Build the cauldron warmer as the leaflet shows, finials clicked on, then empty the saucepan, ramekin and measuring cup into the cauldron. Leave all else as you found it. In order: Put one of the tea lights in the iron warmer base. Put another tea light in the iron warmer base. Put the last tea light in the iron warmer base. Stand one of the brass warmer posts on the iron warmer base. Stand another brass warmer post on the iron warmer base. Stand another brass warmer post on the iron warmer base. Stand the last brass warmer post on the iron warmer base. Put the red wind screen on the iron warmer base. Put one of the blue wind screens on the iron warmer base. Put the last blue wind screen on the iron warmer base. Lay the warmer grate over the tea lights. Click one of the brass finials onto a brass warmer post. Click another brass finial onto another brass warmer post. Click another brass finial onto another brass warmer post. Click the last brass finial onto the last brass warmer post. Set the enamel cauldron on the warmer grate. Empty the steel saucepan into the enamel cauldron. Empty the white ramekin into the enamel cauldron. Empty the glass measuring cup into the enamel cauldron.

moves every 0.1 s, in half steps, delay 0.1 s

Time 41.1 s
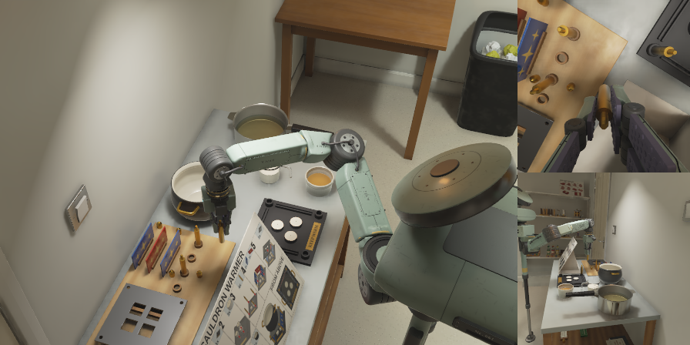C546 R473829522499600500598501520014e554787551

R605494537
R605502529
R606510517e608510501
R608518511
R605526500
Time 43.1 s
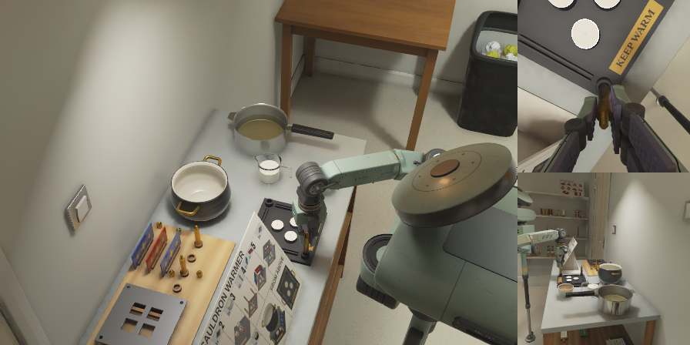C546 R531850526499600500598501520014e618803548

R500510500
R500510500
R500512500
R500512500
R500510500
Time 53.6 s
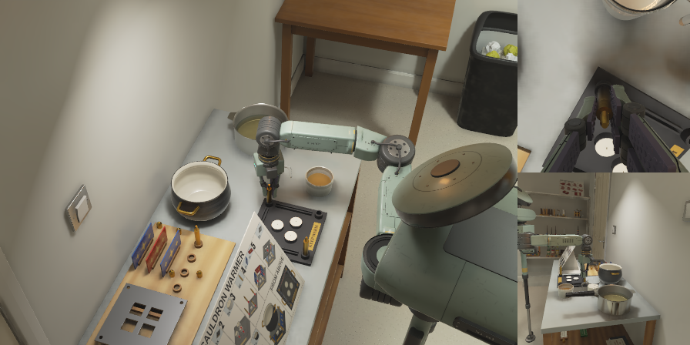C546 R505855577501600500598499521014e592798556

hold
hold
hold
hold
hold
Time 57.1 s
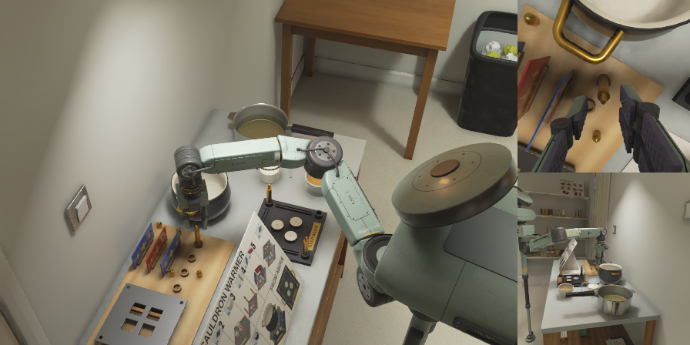C546 R451846537500600500598500521035e540790548

R500542500
R500536500
R500530500
R500520500500500500474
hold
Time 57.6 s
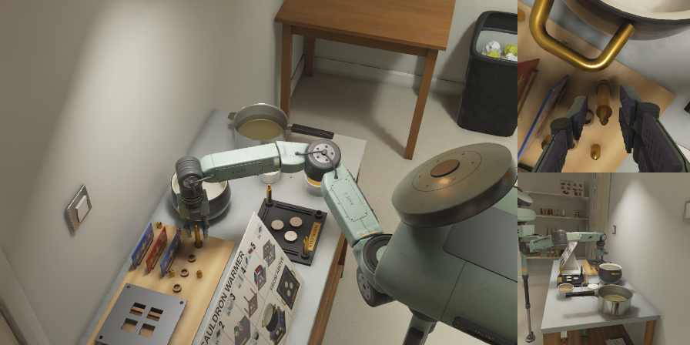C546 R451856537500600500598500521035e540795549

R500500500
hold
hold
hold
hold
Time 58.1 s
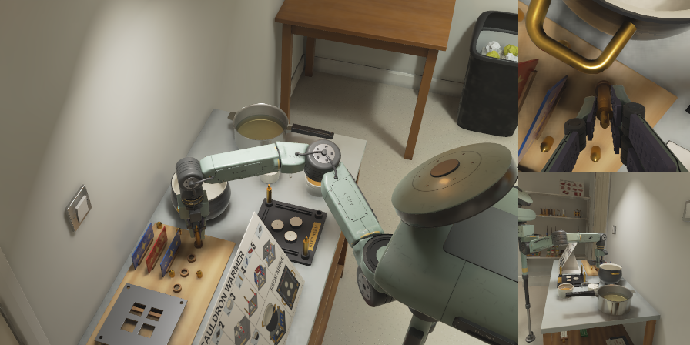C546 R451856537500600500598500521015e540795549

hold
R500494500
R500482500
R501472502
R504464502
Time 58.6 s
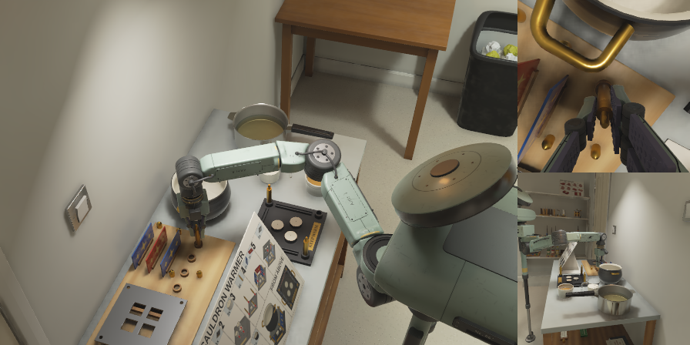C546 R451854537500600500598500521014e540795549

R517464504
R537466510
R562468518
R586470524
R601472527
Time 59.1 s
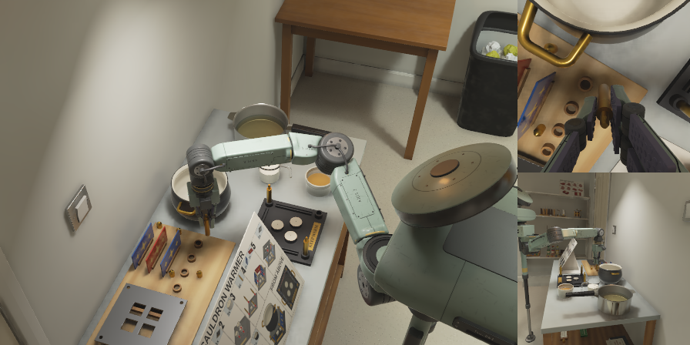C546 R461845540500600500598500521014e548790550

R607474530
R611478532
R612482531
R611488529
R612492531
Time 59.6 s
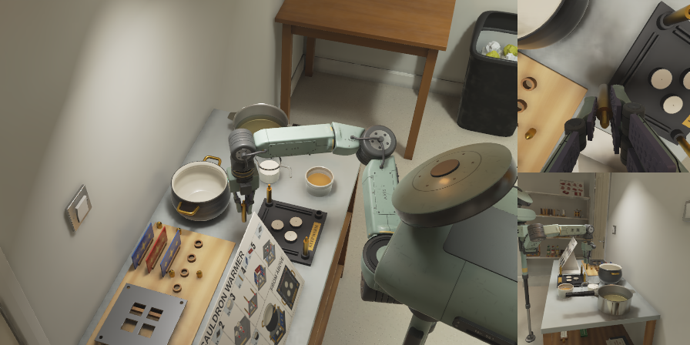C546 R489839548499600500598501521014e576785553

R612498531
R614502532499502498500
R611506532
R610510531
R610516531
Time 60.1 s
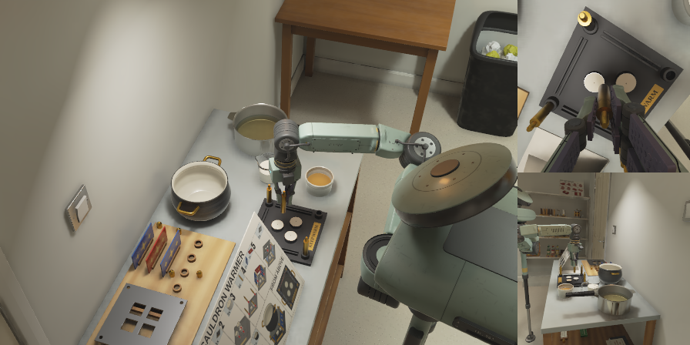C546 R519840557499600500598500520014e605788549

R607520530
R594522525
R575524520
R548524514
R524524506
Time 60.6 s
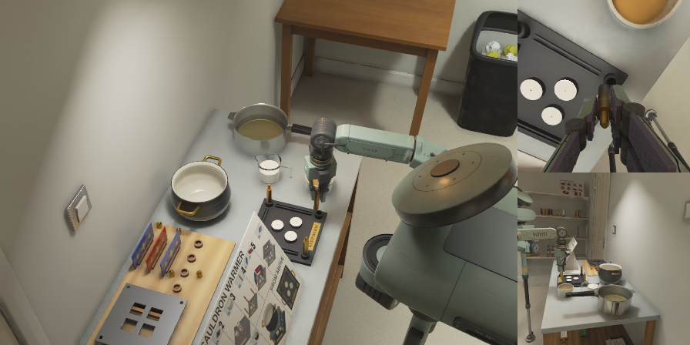C546 R543845564500600500598500520014e628795539

R507520502
hold
hold
hold
R500500500
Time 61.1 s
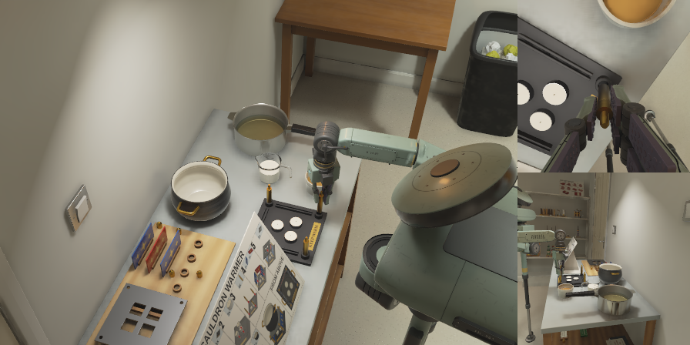C546 R544849564500600500598500521014e630797538

R500504500
R497508500502500499500
R497510500
R498510501
R500512500
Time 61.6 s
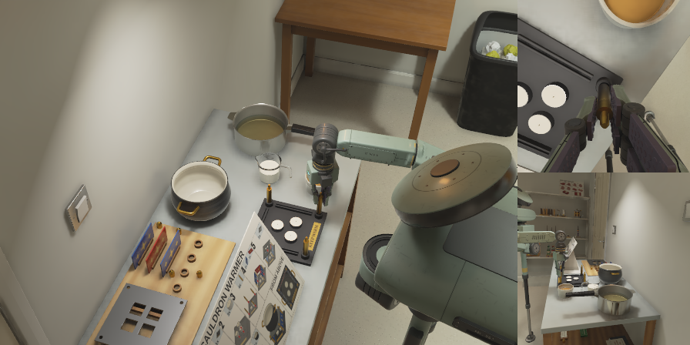C546 R544851564501600501598499521014e630797538

R500512500
R500510500
R500510500
R500510500
R500510500
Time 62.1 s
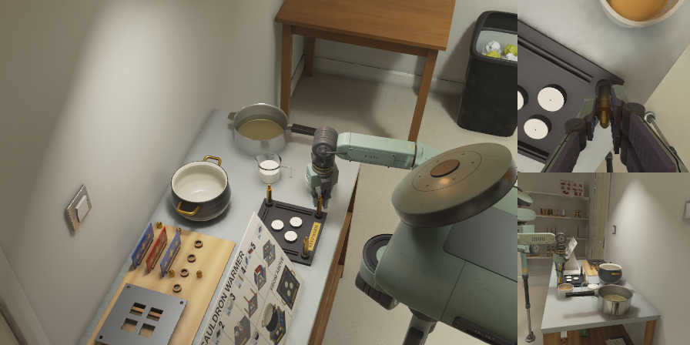C546 R544854564501600501598499521014e630798539

R500510500
R500508500
hold
hold
R500504500500500500513
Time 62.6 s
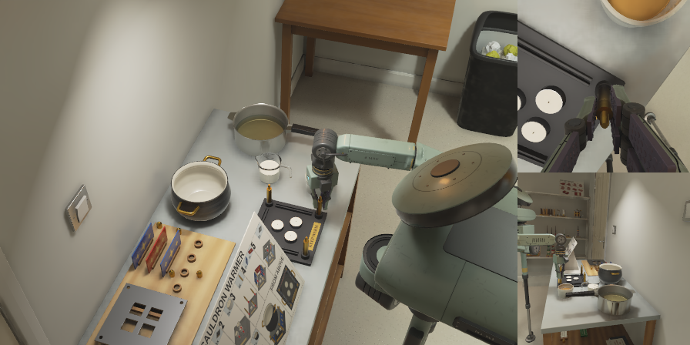C546 R544855564501600501598499521014e630799539

hold
hold
R502500499
R502496499
R500486500
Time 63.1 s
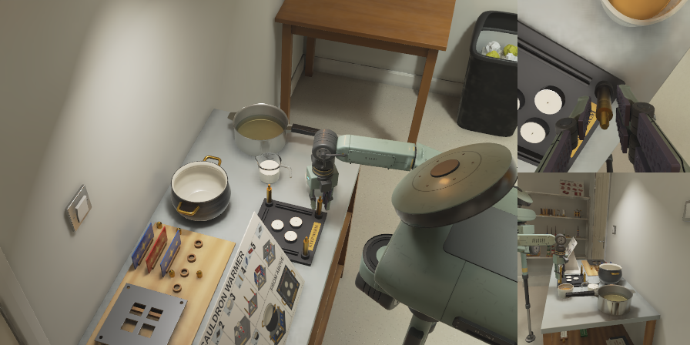C546 R544856564501600501598499521027e630799539

R500470500
R500448500
R494436500500500500497
R479444494500502500500
R457460489500506500500
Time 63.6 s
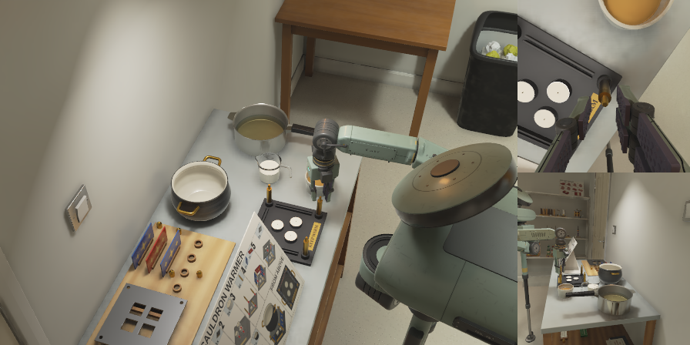C546 R543844564500600501598500520026e629795538

R432474482499508498500
R410480477500510500500
R399484473500512500500e416478540
R396484473498514501500
R395486471498514501500e406488535
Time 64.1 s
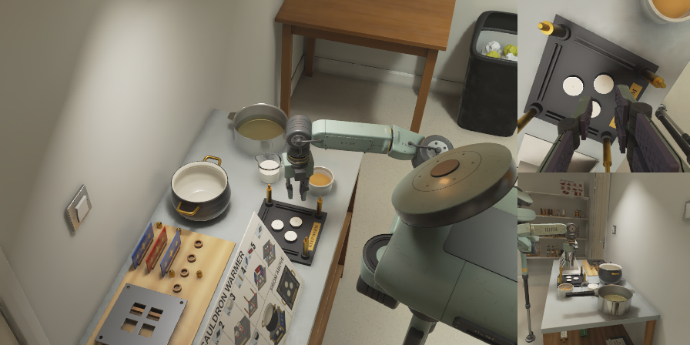C546 R522838558501600500599499512024e613787545

R395490471501512502500
R395494471501512502500
R396494473501514502500
R396496473501514502500
R393500473501512502500
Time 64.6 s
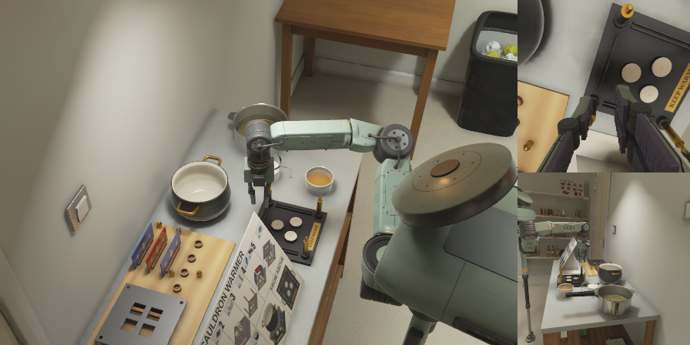C546 R495835551501600500600499499024e587782551

R393504473500512503500
R397504474500512503500
R396506473501514502500
R396510473501514502500
R396514476501512502500
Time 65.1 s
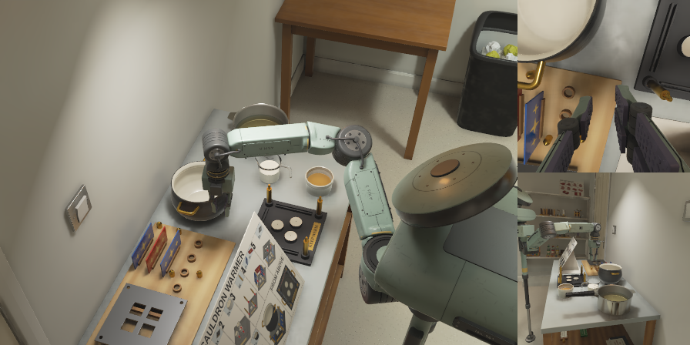C546 R467836543501600500599499487024e559781549

R398516476501512502500
R397520474500512503500
R398522476500512503500
R397524477501512502500
R401526476501512502500
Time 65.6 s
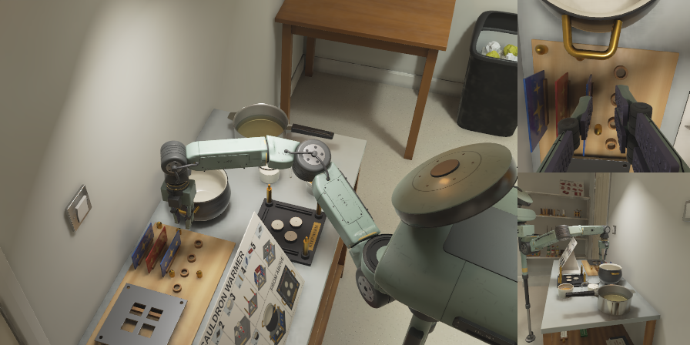C546 R440841536501600500597499476024e532787541

R418524480501510502500
R439524486503508503500
R465524496
R484524500501502502500
R497514503
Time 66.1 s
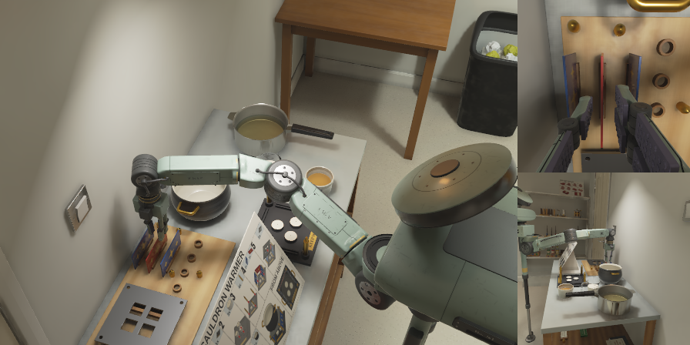C546 R423847531500600501595500469024e513794529

hold
hold
hold
R500506500
R500516500498500501500
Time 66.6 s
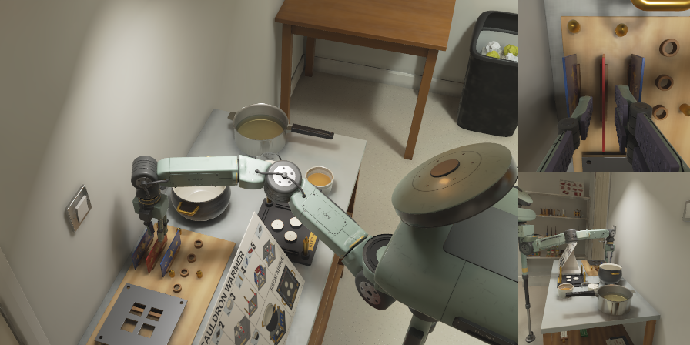C546 R423848531500600501595500469024e513795529

R500530500
R500540500
R500538500
R500528500500500500476
R500518500
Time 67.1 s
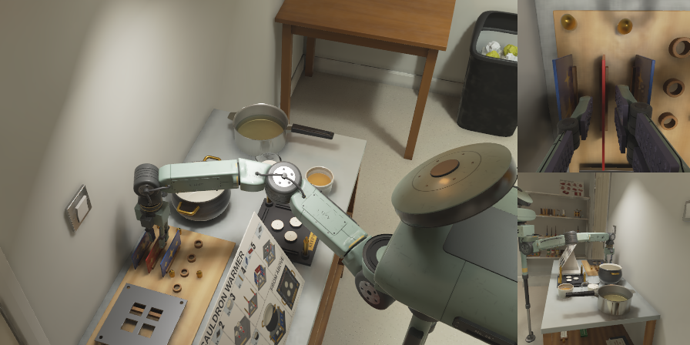C546 R423856531499600500595501469024e513798531

hold
hold
hold
hold
hold
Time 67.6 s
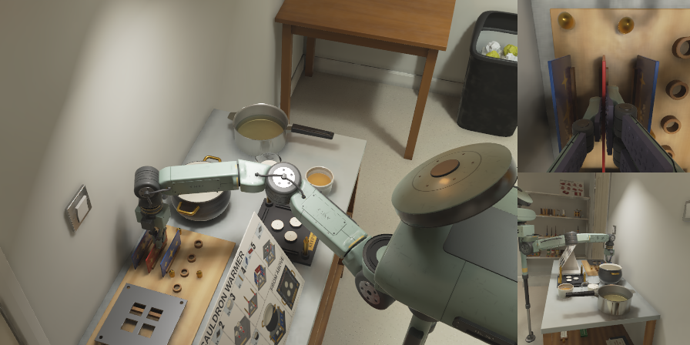C546 R423858531500600500595500469003e513799532

hold
hold
R500490500
R500478500
R503452500
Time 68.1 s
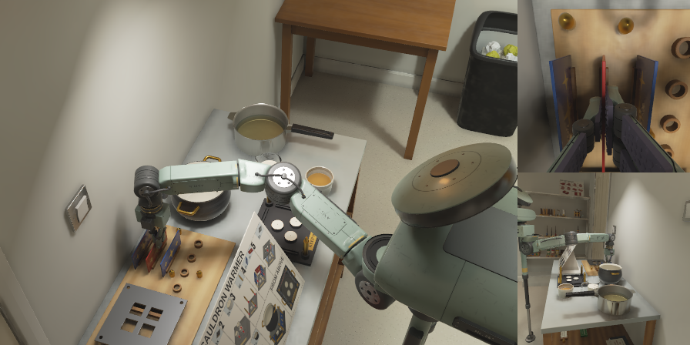C546 R423857531499600500595501469002e513799532

R510428499
R528414500
R552414500
R574420503
R586430506
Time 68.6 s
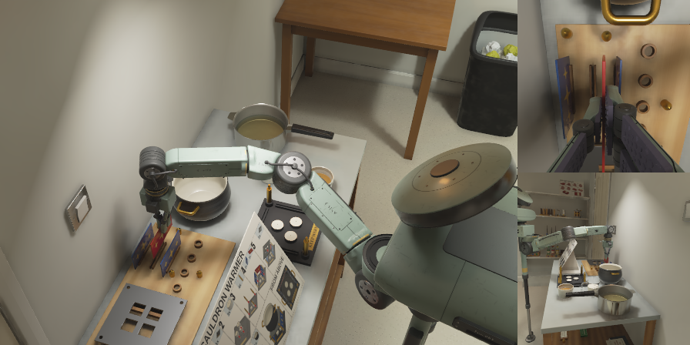C546 R430838531499600501595501469002e519789532

R591444509
R597452515
R600462523
R604470530
R603482538
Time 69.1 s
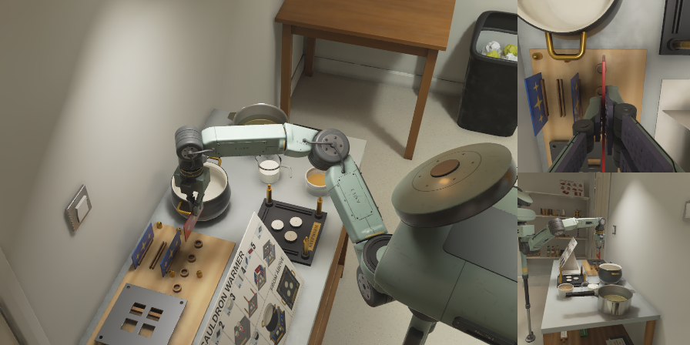C546 R455824536499600501595502469002e543777541

R600492544
R599502550
R599510555
R594518559
R591524562
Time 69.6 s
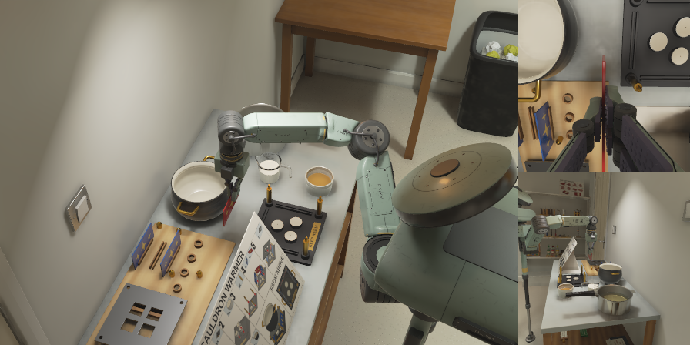C546 R481824548499600501595501469002e569774546

R582528557
R575532552e568534513
R554550539
R531572521
R512588508
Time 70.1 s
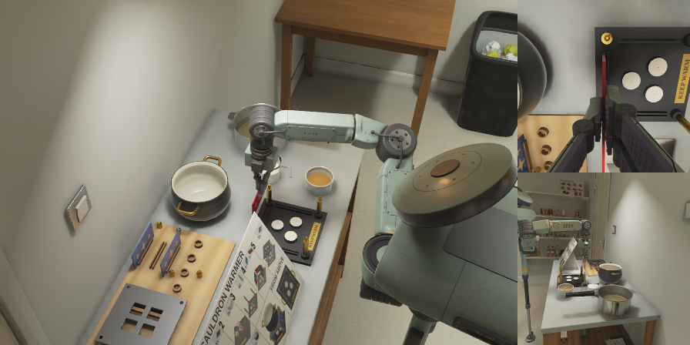C546 R500834561499600500595501469002e588781550

R501588502
R500572500
R499548498
R500522500
R500508500
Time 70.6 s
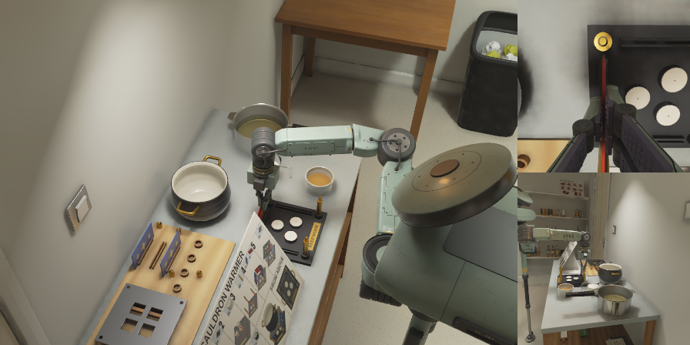C546 R500852562500600500595500469002e591788553

hold
hold
hold
R500502500499500498500
R497506500
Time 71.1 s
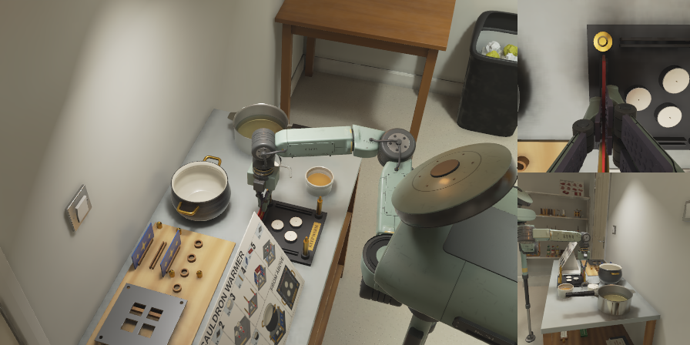C546 R500853562500600500595500469002e591789553

R497510500
R498510501499500498500
R500508500
hold
R503502500
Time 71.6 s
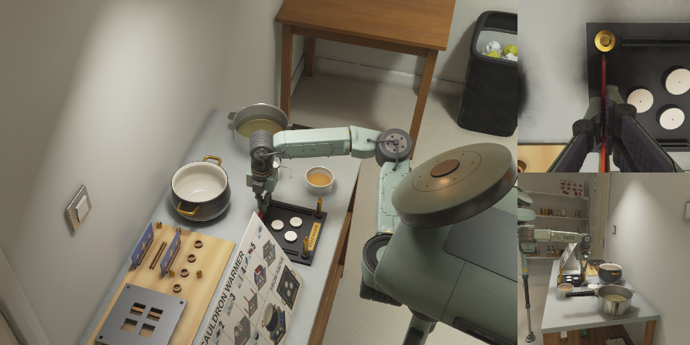C546 R500855562501600499595499469002e589790554

R504500499
R504500499
R502502499
R500506500500500500500
R500510500
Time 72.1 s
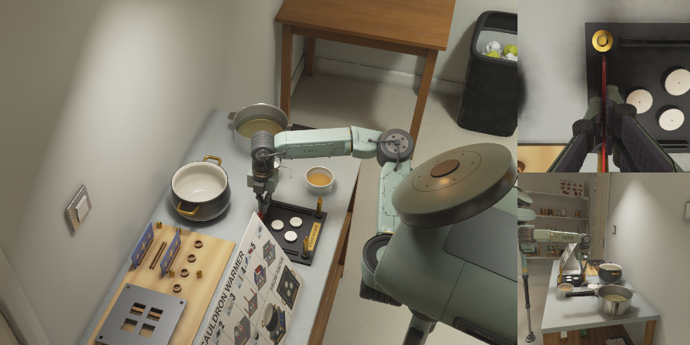C546 R500855562500600499595499469002e590790554

R500510500
R499510498
hold
R500502500
hold
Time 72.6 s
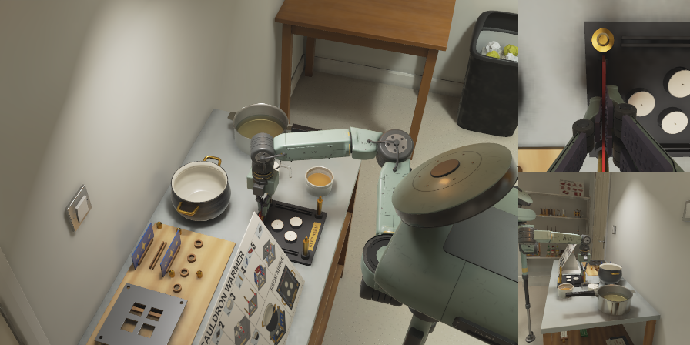C546 R500857562501600499595499469002e590791554

hold
R500502500500500500510
hold
hold
hold
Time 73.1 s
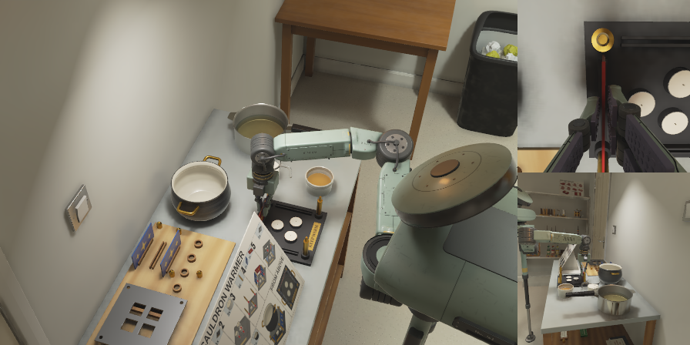C546 R500857562501600499595499469013e590791554

R500498500
R500486500
R498472501
R497456500
R490448495500500500508
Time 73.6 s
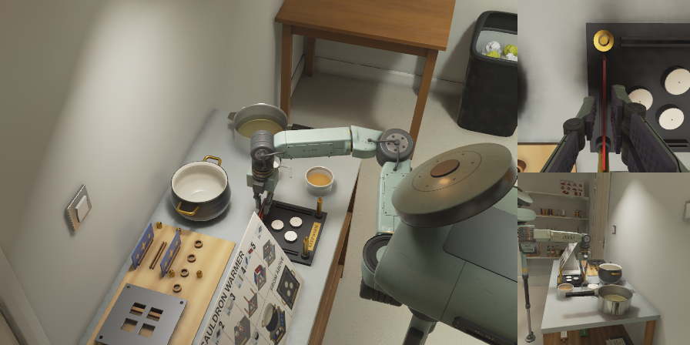C546 R500854562500600499595499469016e590789554

R469450485
R446460473
R421466462
R407472455
R401478450
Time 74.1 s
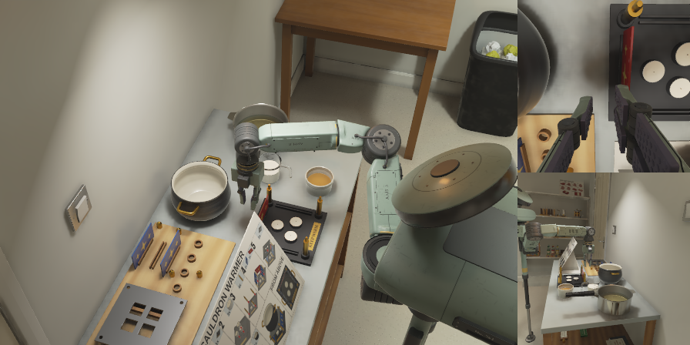C546 R487842555501600499595499469024e579784552

R401484450
R402490452
R399494449
R401502450
R399510449
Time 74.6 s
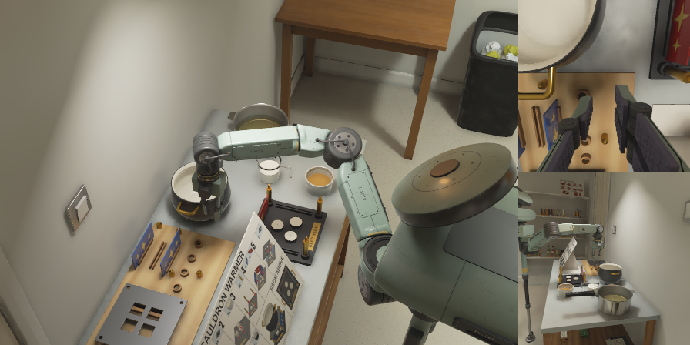C546 R461839542501600499595499469024e553783548

R398516450
R406522454
R420526461
R437530469
R462532483
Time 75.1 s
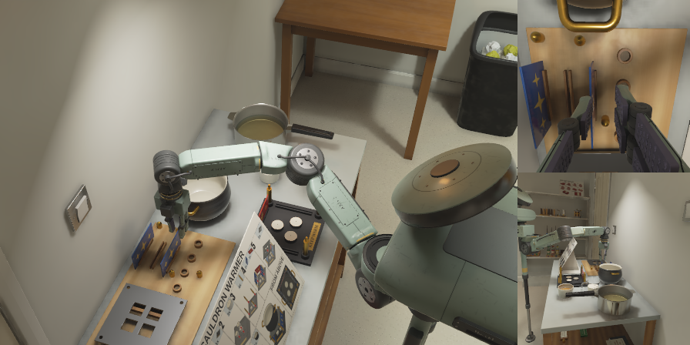C546 R437844529501600499595498469024e527788539

R485530494
R498518501501500502500
hold
hold
hold
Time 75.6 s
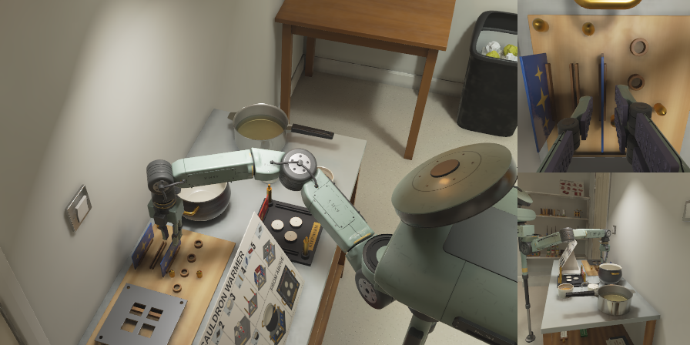C546 R434849528501600500595499469024e523791537

R498504501
R497514500501500502500
R497528500
R500538500
R500536500
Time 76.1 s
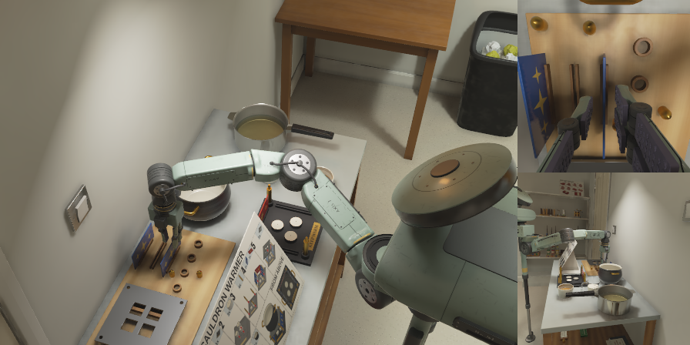C546 R433852528500600500595500469024e523792537

R500530500498500501476
R500518500
hold
hold
R500500500
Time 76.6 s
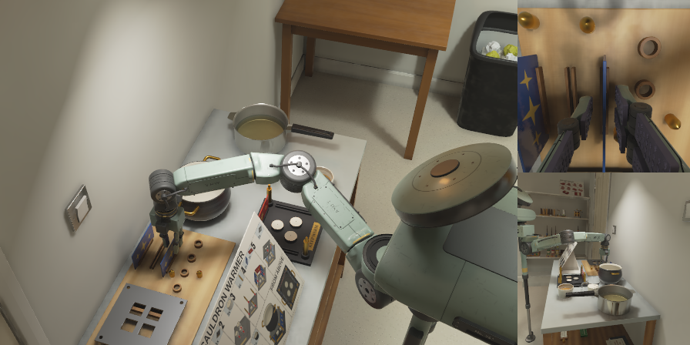C546 R433858528499600500595500469024e523795539

hold
hold
hold
hold
hold
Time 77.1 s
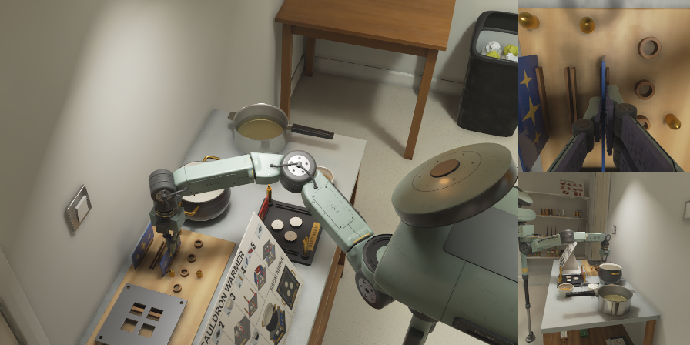C546 R433858528499600500595500469003e523795539

hold
R500492500
R500478500
R504462499500498500500
R510452499500494500500
